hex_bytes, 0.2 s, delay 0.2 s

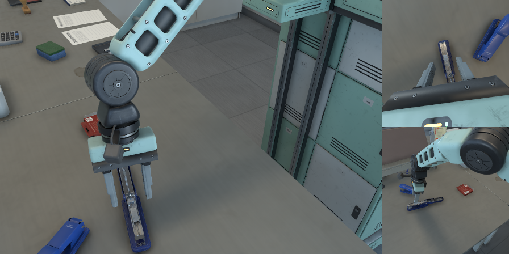R -111 505 430, 7 97 -25, -95 -1 -30, 52. Camera 599, 0 62 78, 100 0 0

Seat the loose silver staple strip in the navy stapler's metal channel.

81C7F77BA8008008006A3
